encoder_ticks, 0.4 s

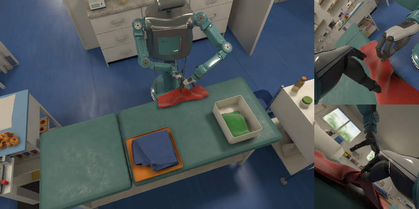R joints 38 3 -110 77 -66 -88 115, 396 81 769, 82 21 -54, 52 13 84, 0, tips 14 36 125, 22 50 126, 2 49 125. L joints 52 43 -64 103 73 -57 -28, 446 118 813, -1 1 -100, -26 97 1, 96, tips 15 12 123, 21 -106 124, 4 -106 125. Torso joints 291. Base. Camera 1520 -79 2253, -54 -4 -84, 4 100 -7
2482,2082,792,2919,1297,1048,3353,0,14,36,125,22,50,126,2,49,125,2640,2533,1324,3215,2881,1404,1735,96,15,12,123,21,-106,124,4,-106,125,291,0,0,2048

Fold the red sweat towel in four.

2482,2082,792,2919,1297,1048,3352,0,19,72,108,18,26,113,5,38,119,2635,2485,1310,3190,2847,1413,1749,96,15,12,123,21,-106,124,4,-106,125,291,0,0,2048
